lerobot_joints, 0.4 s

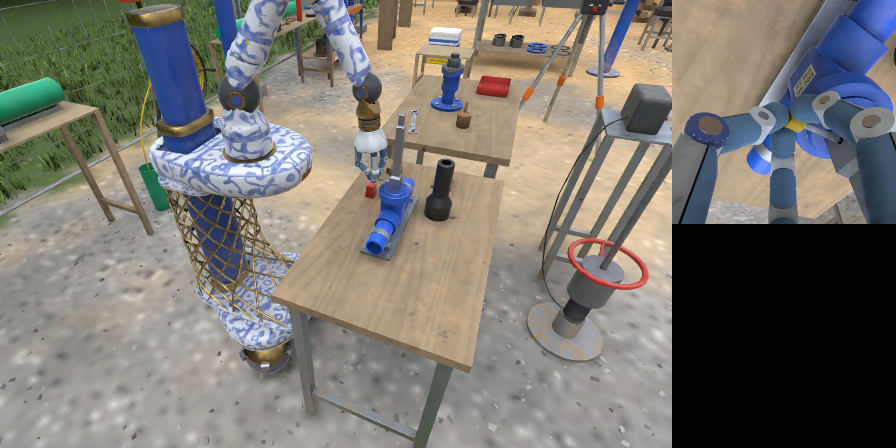R joints -27 23 -16 129 13 23 -1, 426 76 860, 10 0 -99, 99 3 10, 6, tips 0 -5 145, 13 7 146, -11 5 146. Torso joints 517. Base. Camera 712 -793 1433, -33 70 -64, 91 41 -2
{"j1.pos": -27.1, "j2.pos": 22.9, "j3.pos": -16.4, "j4.pos": 129.2, "j5.pos": 13.0, "j6.pos": 23.4, "j7.pos": -1.2, "grip.pos": 4, "thumb_x.pos": 0.0, "thumb_y.pos": -5.3, "thumb_z.pos": 145.0, "index_x.pos": 13.0, "index_y.pos": 6.6, "index_z.pos": 145.7, "middle_x.pos": -11.4, "middle_y.pos": 5.5, "middle_z.pos": 145.6, "t1.pos": 517.3, "forward.pos": 0.0, "left.pos": 0.0, "turn_left.pos": 0.0}

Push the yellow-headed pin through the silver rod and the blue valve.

{"j1.pos": -26.8, "j2.pos": 23.2, "j3.pos": -16.3, "j4.pos": 128.7, "j5.pos": 13.1, "j6.pos": 23.5, "j7.pos": -1.4, "grip.pos": 0, "thumb_x.pos": 0.0, "thumb_y.pos": -3.1, "thumb_z.pos": 143.5, "index_x.pos": 4.2, "index_y.pos": 4.7, "index_z.pos": 141.7, "middle_x.pos": -3.0, "middle_y.pos": 3.6, "middle_z.pos": 141.8, "t1.pos": 517.3, "forward.pos": -0.2, "left.pos": 0.0, "turn_left.pos": 0.0}
